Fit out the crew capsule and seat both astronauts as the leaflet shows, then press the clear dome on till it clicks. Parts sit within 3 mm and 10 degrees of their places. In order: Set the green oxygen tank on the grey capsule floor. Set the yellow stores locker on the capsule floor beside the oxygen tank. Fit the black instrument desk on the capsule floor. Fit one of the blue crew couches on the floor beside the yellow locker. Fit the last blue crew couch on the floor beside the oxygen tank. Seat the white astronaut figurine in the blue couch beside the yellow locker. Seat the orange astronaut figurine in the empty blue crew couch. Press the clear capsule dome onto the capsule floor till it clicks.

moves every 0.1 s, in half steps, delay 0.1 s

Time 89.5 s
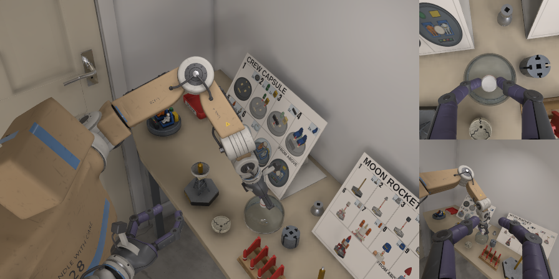C545 R474722420550507586586480452032t500475646i500524647e447747318 L534818507531594515545500411022t500519645i500481645e485714524

L499454498e489484506
L499464498e492494509
hold
hold
L497496500
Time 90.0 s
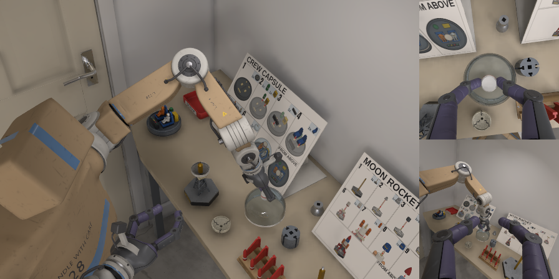C545 R474722420550507586586480452032t500475646i500524647e447747318 L534810507531594515545500411022t500519645i500481645e482710527

hold
L492486512500498500500
L481466534499490496500
L469452560501484492500
L458450581502484490500
L451454595505482491500
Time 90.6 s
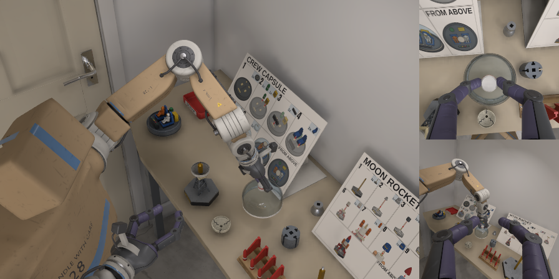C545 R474722420550507586586480452032t500475646i500524647e447747318 L531804514533593517551498414022t500519645i500481645e476707533

L448458600506480492500
L444462598508480494500
L441466598511478494500e434504555
L438470598512476495500e437486534
L437474596512476498500e439470517
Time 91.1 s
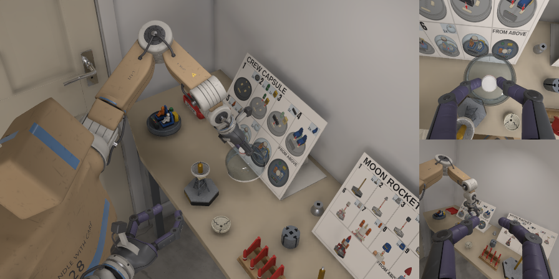C545 R474722420550507587586480452032t500475646i500524647e447748318 L517794540536589527565498424022t500519645i500481645e457708553

L433476595512474498500e440478516
L428480596513472500500e442474509
L423486598511472501500e443474506
L421490596510472502500e443480506
L419494590505472503500
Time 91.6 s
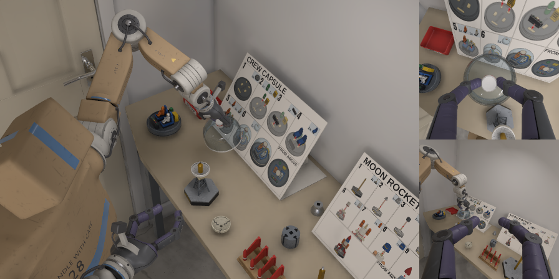C545 R474722420550507586586480452032t500475646i500524647e447748317 L499790566529586543580503441022t500519645i500481645e439702558

L416498587503472503500
L414502587500474503500
L411506584497476505500
L411508581492476506500
L410512582488478505500
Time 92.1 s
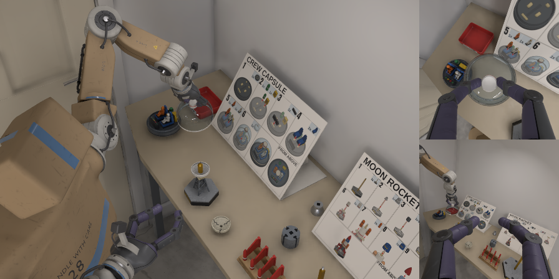C545 R474722420550507586586480452032t500475646i500524647e447748317 L477791590515586548592505461022t500519645i500481645e422700559

L414514579486480501500
L418516576483482501500
L432518562483484501500
L447522546486484501500
L465524529491488502500
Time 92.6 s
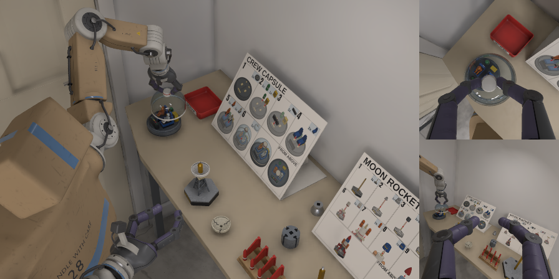C545 R474722420550507586586480452032t500475646i500524647e447748317 L455796610506593537597503478022t500519645i500481645e412703560

L483526511
L496522501500498500500
L497518497
L497510497
hold
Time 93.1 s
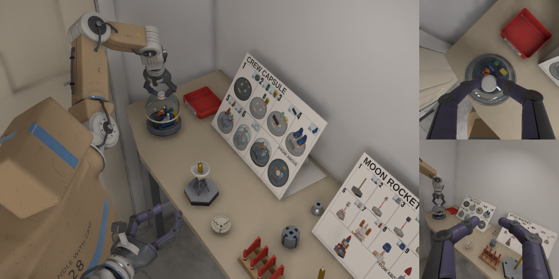C545 R474722420550507586586480452032t500475646i500524647e447748317 L451804614503594533599503483022t500519645i500481645e413707562

hold
hold
L496500498
L496508498
L499530498
L499548498
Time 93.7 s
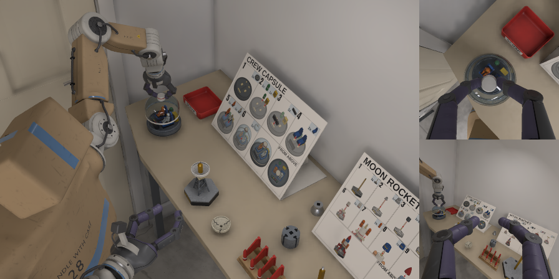C545 R474722420550507586586480452032t500475646i500524647e447748317 L451805614503594533599503483022t500519645i500481645e413708563

L497538497
L497516497502500499500
L497506497
L497504497
L497504500
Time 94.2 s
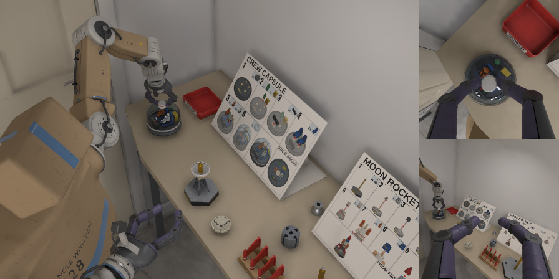C545 R474722420550507586586480452032t500475646i500524647e447748317 L451814614503594533599502483022t500519645i500481645e415712565

L497502500
L499502498
L497504497
L499504498
hold
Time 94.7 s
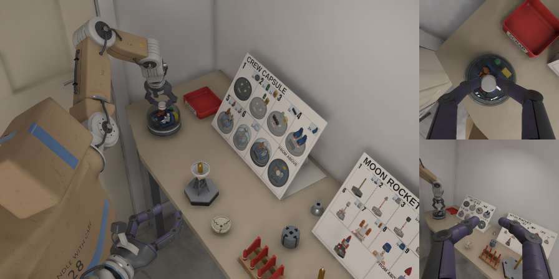C545 R474722420550507586586480452032t500475646i500524647e447748317 L451815614504594534599502483022t500519645i500481645e415713565

hold
Lt500474487i500538479
Lt500461474i500553458
L499508498t500459471i500555453
L497512497t500459472
L497516497i500555453
L497518497
L497522497t500459471
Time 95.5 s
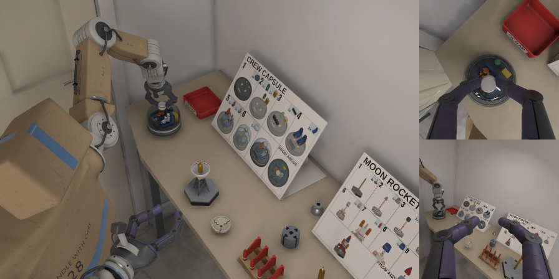C545 R474722420550507586586480452032t500475646i500524647e447748318 L451815614504594534599502483020t500517644i500481645e415713565

L497526497
L497526497
hold
hold
L497518497
L497510497
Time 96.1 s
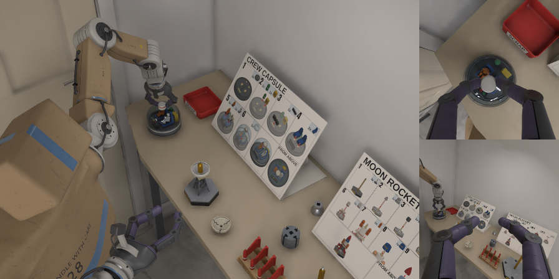C545 R473722419550507586586480452032t500475646i500524647e447748318 L451815614504594535599502484020t500517644i500481645e416713565

L497504497
L497498497
L497492497e493502501
L497488497
L497486497
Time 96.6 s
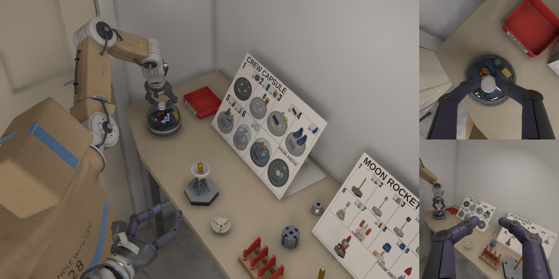C545 R474722421550507586586480452032t500475646i500524647e447748318 L451815614503594533599503483020t500517644i500481645e415713565

L497484497
hold
hold
hold
L497496497
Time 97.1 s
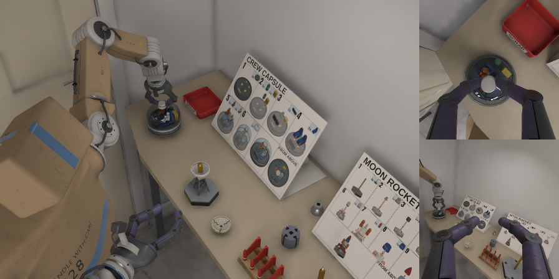C545 R474722420550507586586480452032t500475646i500524647e447748317 L451814614503594533599503483020t500517644i500481645e414713565

L497500497
L497500497
L497500500
hold
L497498497
